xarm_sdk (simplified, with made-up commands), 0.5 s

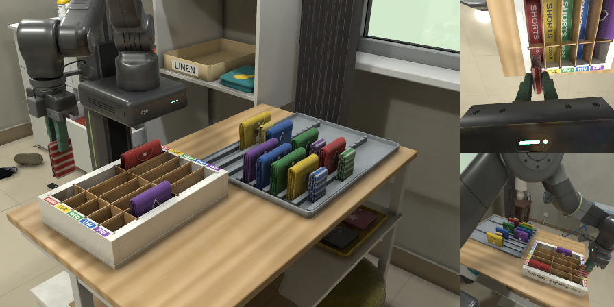R 445 -510 195, 0 0 -100, 100 6 0, 17. Base. Camera 1324 -944 638, -59 66 -45, 74 67 1
arm.set_servo_cartesian([444.8, -510.2, 195.4, -179.9, -0.2, 93.3])
arm.set_gripper_position(135)
base.move(0.0, 0.0, 0.0)

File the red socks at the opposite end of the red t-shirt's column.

arm.set_servo_cartesian([444.6, -510.7, 193.4, -179.8, 0.1, 93.5])
arm.set_gripper_position(118)
base.move(0.0, -0.1, 0.0)
